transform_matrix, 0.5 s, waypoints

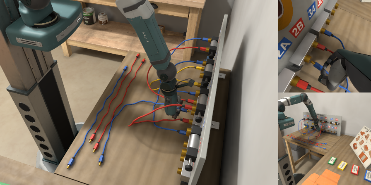R 653 -10 53, 33 56 -75, -11 -77 -63, 0, tips 18 34 107, 19 51 109, 6 45 61. Base. Camera 694 -741 874, -21 67 -71, 95 30 0
matrix: 0.935 -0.114 0.334 0.653 -0.296 -0.771 0.564 -0.010 0.193 -0.627 -0.755 0.053; gripper: 0.000; thumb: 0.018 0.034 0.107; index: 0.019 0.051 0.109; middle: 0.006 0.045 0.061
base: 0.000 0.000 0.000

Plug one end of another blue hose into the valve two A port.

matrix: 0.936 -0.114 0.334 0.655 -0.295 -0.773 0.562 -0.012 0.194 -0.625 -0.756 0.054; thumb: 0.019 0.048 0.100; index: 0.022 0.036 0.099; middle: 0.006 0.045 0.062
